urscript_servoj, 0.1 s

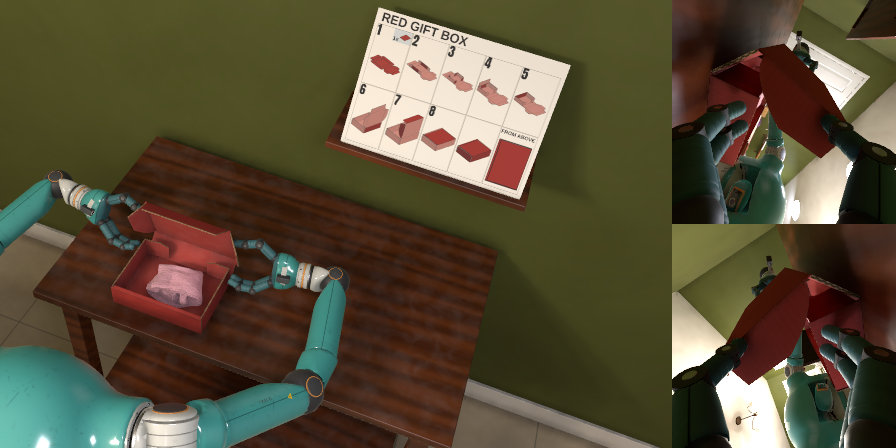R joints 78 52 -26 58 145 -89 118, 601 -151 94, -16 99 -3, -40 -9 -91, 81, tips 0 -50 145, 12 48 147, -12 48 147. L joints 77 49 -23 63 139 -84 121, 598 114 94, -15 -99 -5, 38 -11 92, 81, tips 0 50 145, 12 -49 146, -12 -48 146. Torso joints 298. Base. Camera -385 -546 1455, 66 12 -74, 32 -94 13
servoj([1.3691, 0.9036, -0.4501, 1.0048, 2.5233, -1.5496, 2.0540]) # right
rq_move(92) # right
set_thumb([0.000, -0.050, 0.145]) # right
set_index([0.012, 0.048, 0.147]) # right
set_middle([-0.012, 0.048, 0.147]) # right
servoj([1.3470, 0.8491, -0.3982, 1.1064, 2.4285, -1.4643, 2.1066]) # left
rq_move(91) # left
set_thumb([0.000, 0.050, 0.145]) # left
set_index([0.012, -0.049, 0.146]) # left
set_middle([-0.012, -0.048, 0.146]) # left
set_torso([0.298])
set_base([0.000, 0.000, 0.0000])

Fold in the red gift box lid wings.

servoj([1.3744, 0.9064, -0.4483, 0.9822, 2.5239, -1.5697, 2.0475]) # right
rq_move(91) # right
set_thumb([0.000, -0.050, 0.146]) # right
set_middle([-0.012, 0.049, 0.147]) # right
servoj([1.3492, 0.8546, -0.3945, 1.0891, 2.4315, -1.4824, 2.1002]) # left
rq_move(89) # left
set_middle([-0.012, -0.049, 0.146]) # left
